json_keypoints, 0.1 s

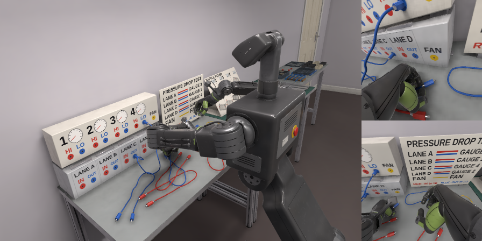R 487 -193 186, 12 58 -81, 94 -33 -10, 4, tips 18 33 106, 18 61 108, 6 43 74, -10 40 67, -21 39 60. L 556 -26 6, 22 -23 -95, -74 -67 -1, 4, tips 17 -33 106, 18 -61 108, 6 -44 74, -10 -40 66, -22 -39 60. Base. Camera -299 785 738, 62 -66 -42, -75 -66 -6
{"right": {"points": [472.9, -261.9, 283.2, 475.6, -188.8, 187.3, 498.3, -196.8, 184.9], "thumb": [17.6, 33.1, 106.1], "index": [18.3, 61.4, 108.0], "middle": [6.5, 43.3, 74.1], "ring": [-10.1, 40.3, 66.5], "little": [-21.5, 38.7, 60.0]}, "left": {"points": [530.3, 0.9, 119.5, 547.5, -34.4, 5.5, 565.4, -18.2, 5.7], "thumb": [17.2, -33.2, 106.2], "index": [18.3, -61.0, 107.8], "middle": [6.1, -43.7, 74.3], "ring": [-10.1, -40.1, 65.8], "little": [-21.6, -39.2, 59.7]}, "base": [0.0, 0.0, 0.000]}

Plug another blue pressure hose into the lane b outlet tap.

{"right": {"points": [472.9, -261.7, 283.3, 475.7, -188.7, 187.3, 498.3, -196.7, 184.9], "thumb": [17.7, 33.2, 106.6], "index": [18.3, 61.3, 108.1], "middle": [6.4, 43.0, 73.7], "ring": [-10.2, 40.7, 66.1], "little": [-21.2, 38.7, 60.0]}, "left": {"points": [532.2, 2.9, 112.4, 549.3, -32.3, -1.7, 567.5, -15.9, -1.5], "thumb": [17.3, -33.4, 105.9], "index": [18.0, -60.7, 108.0], "middle": [6.0, -43.7, 74.3], "ring": [-10.1, -40.2, 65.7], "little": [-21.4, -39.3, 59.7]}}
